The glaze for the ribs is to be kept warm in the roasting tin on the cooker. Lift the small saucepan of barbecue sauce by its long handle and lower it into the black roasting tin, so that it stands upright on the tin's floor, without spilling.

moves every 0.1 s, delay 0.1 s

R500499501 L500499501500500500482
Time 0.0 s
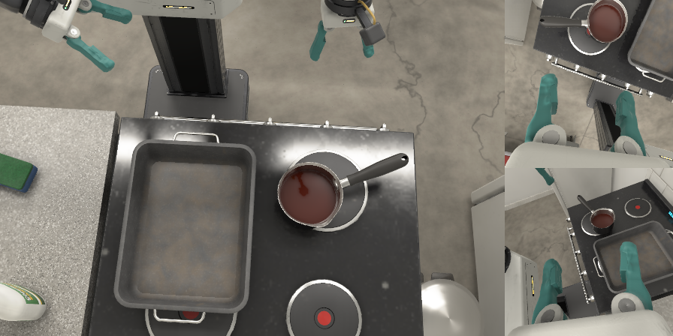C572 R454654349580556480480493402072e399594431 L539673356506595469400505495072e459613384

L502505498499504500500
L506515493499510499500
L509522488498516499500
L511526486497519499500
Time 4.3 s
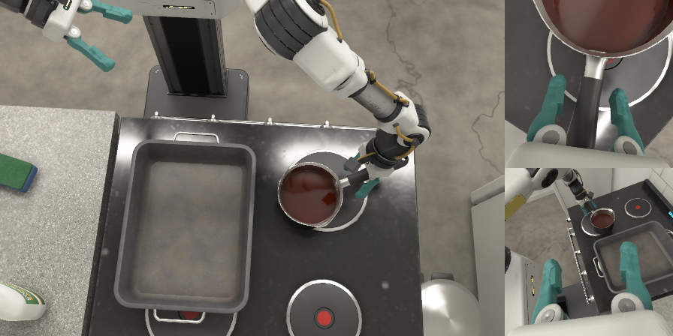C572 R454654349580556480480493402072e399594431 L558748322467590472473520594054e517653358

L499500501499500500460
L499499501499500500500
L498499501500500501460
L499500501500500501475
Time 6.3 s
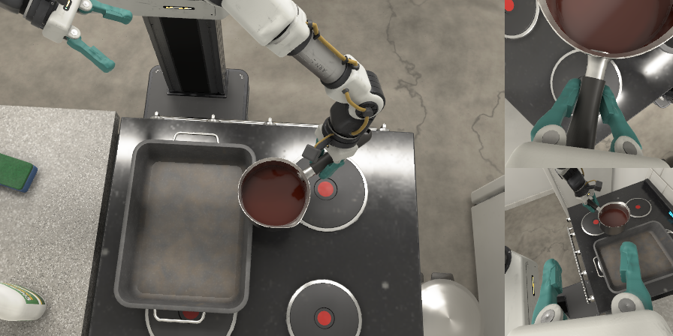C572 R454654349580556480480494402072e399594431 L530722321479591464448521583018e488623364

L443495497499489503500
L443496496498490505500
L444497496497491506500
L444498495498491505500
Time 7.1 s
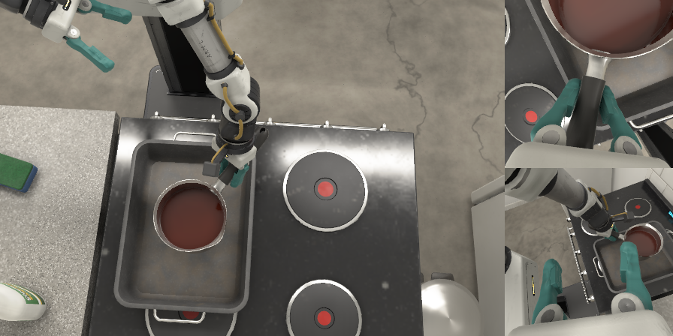C572 R454654349580556480480494402072e399594431 L487725316489590458425520563018e466615376

L480507498498499503500
L491503499
hold
hold
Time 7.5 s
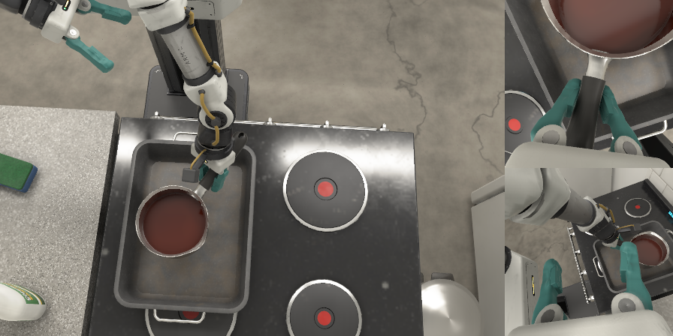C572 R454654349580556480480494402072e399594431 L482728315488590458424519563018e464617376

hold
L500496500497499502500
hold
L500501501
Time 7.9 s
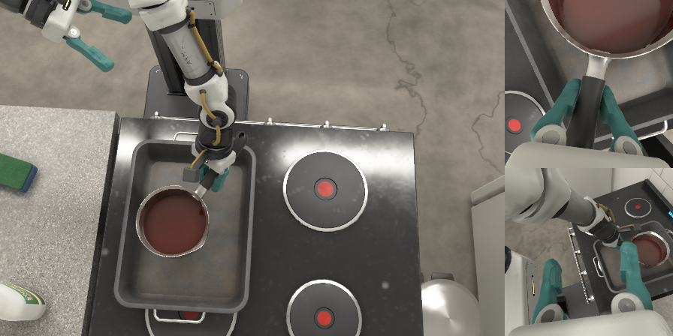C572 R454654349580556480480493402072e399594431 L482728315488590457424519562018e464617376

L500509501
L500518501498500501500
L499525501
L499528501
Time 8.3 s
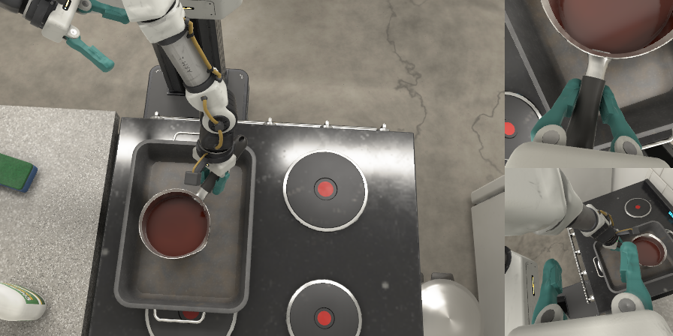C572 R454654349580556480480493402072e399594431 L482736315489590458424520562018e461624372

L500526501e496525486
L500520502e502517488
L500513502e505511491
L500506502e503505495
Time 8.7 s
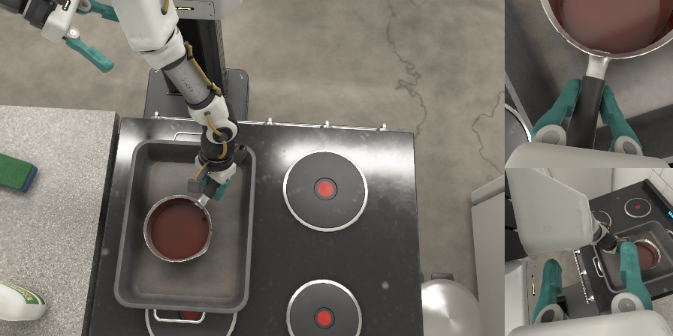C572 R454654349580556480480493402072e399594431 L482747315489590458424520562018e460632367

hold
hold
hold
hold
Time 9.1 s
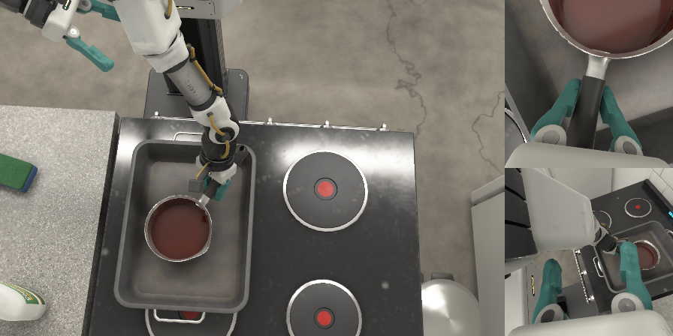C572 R454654349580556480480494402072e399594431 L482747315488589457424520562018e461633366

L500501501501500499534
hold
L500501501500500500500
hold
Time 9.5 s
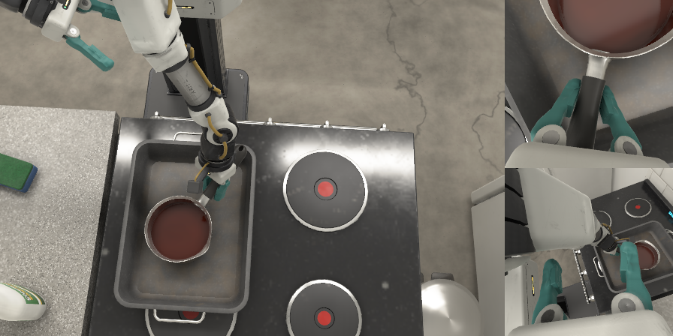C572 R454654349580556480480493402072e399594431 L482747315489590458424520562017e461632366

hold
hold
hold
hold
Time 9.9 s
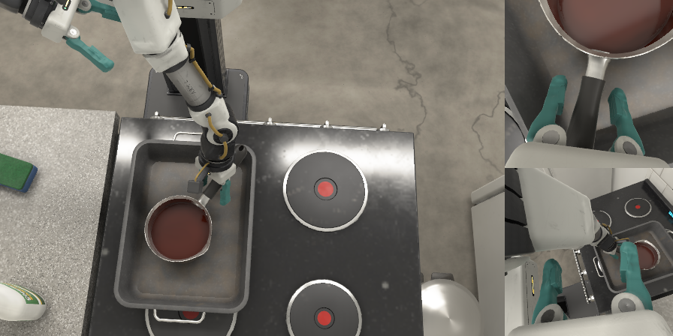C572 R454654349580556480480494402072e399594431 L482747315489590458424520562052e461633366

L501493504
L502481509
L503467515
L503457521
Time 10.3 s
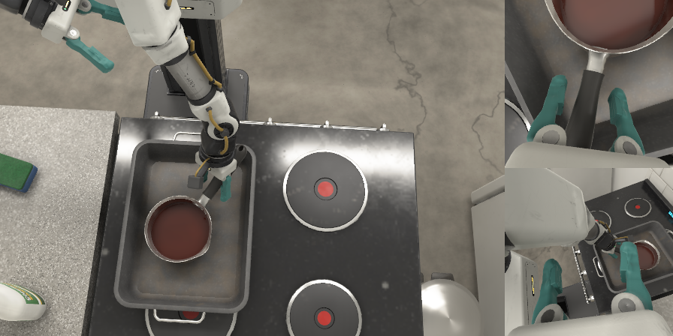C572 R454654349580556480480494402072e399594431 L482740318489590457424520562052e462626370

L504454526
L503455530
L503461530
L503469526
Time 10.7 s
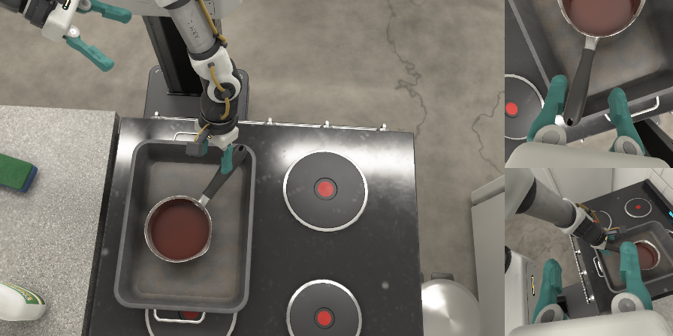C572 R454654349580556480480494402072e399594431 L484722329489590457424520561052e469607385

L502480519
L501491510
hold
hold
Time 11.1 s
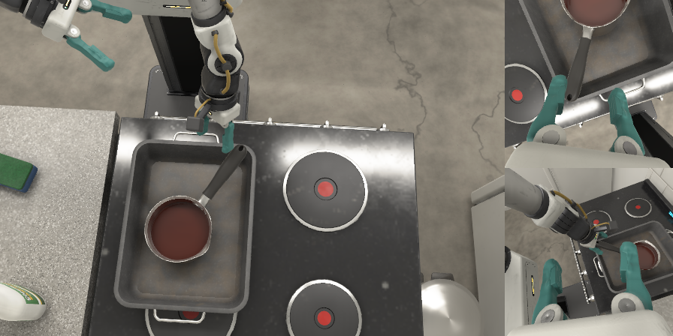C572 R454654349580556480480493402072e399594431 L484717334489590457424520562052e473602391

hold
hold
hold
hold
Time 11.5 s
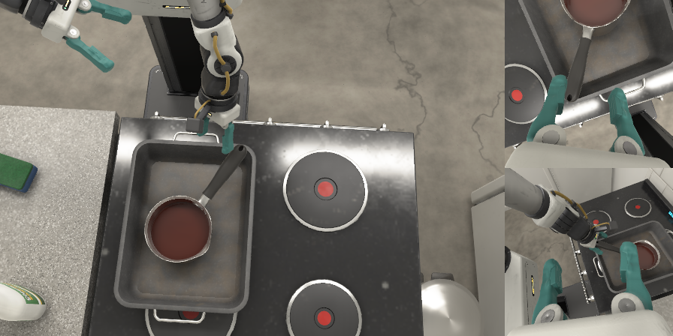C572 R454654349580556480480493402072e399594431 L484717334489590458424520562052e473602391

hold
hold
hold
hold
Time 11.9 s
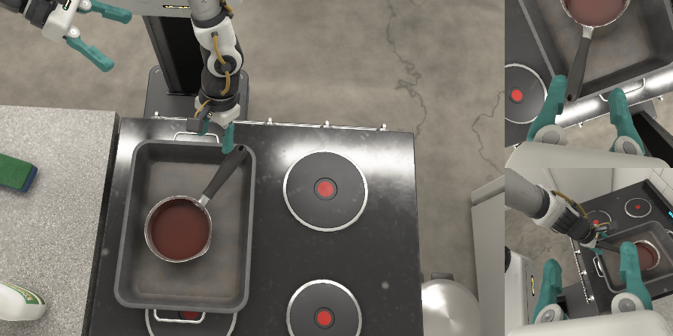C572 R454654349580556480480493402072e399594431 L484717334489590458424520562052e473602391

hold
hold
hold
hold
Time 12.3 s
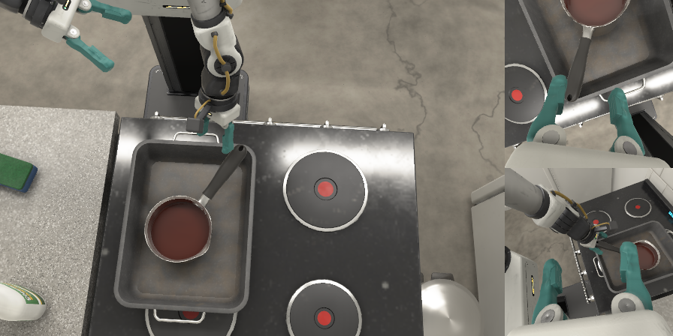C572 R454654349580556480480493402072e399594431 L484717334489590458424520562052e473602391

done
